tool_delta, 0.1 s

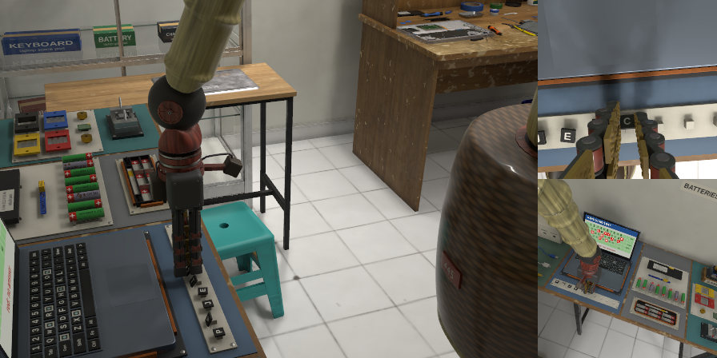R -131 601 836, -1 100 1, -29 -1 96, 15. Base. Camera 628, 0 47 88, 100 -1 0

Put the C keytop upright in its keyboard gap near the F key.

R503496494500500500494 B500500500
